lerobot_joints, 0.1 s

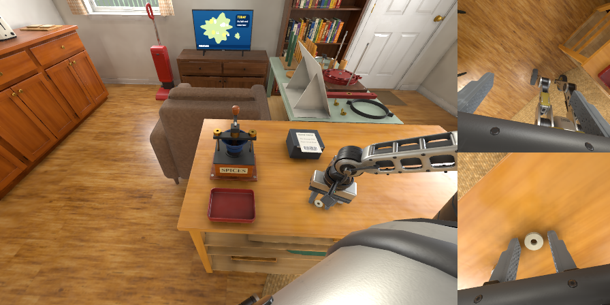R joints 77 95 -123 115 -113 49 -98, 235 -436 14, 0 -1 -100, 79 61 0, 40. L joints -26 136 39 94 131 -90 30, 417 288 426, 0 0 -100, 0 -100 0, 110. Torso joints 453. Base. Head -27 46. Camera 112 -36 548, 62 -31 -72, -45 -89 0
{"right_j1.pos": 77.1, "right_j2.pos": 94.7, "right_j3.pos": -123.1, "right_j4.pos": 115.1, "right_j5.pos": -113.1, "right_j6.pos": 48.9, "right_j7.pos": -98.5, "right_grip.pos": 36, "left_j1.pos": -25.8, "left_j2.pos": 135.8, "left_j3.pos": 39.0, "left_j4.pos": 94.5, "left_j5.pos": 130.6, "left_j6.pos": -90.4, "left_j7.pos": 30.3, "left_grip.pos": 100, "t1.pos": 453.0, "forward.pos": 0.0, "left.pos": 0.0, "turn_left.pos": 0.0, "pan.pos": -26.6, "tilt.pos": 45.7}

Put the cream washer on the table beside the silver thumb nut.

{"right_j1.pos": 77.1, "right_j2.pos": 94.7, "right_j3.pos": -123.1, "right_j4.pos": 115.2, "right_j5.pos": -113.1, "right_j6.pos": 48.9, "right_j7.pos": -98.5, "right_grip.pos": 40, "left_j1.pos": -25.8, "left_j2.pos": 135.8, "left_j3.pos": 39.0, "left_j4.pos": 94.4, "left_j5.pos": 130.6, "left_j6.pos": -90.4, "left_j7.pos": 30.3, "left_grip.pos": 100, "t1.pos": 453.0, "forward.pos": -0.2, "left.pos": 0.0, "turn_left.pos": 0.0, "pan.pos": -26.6, "tilt.pos": 45.7}
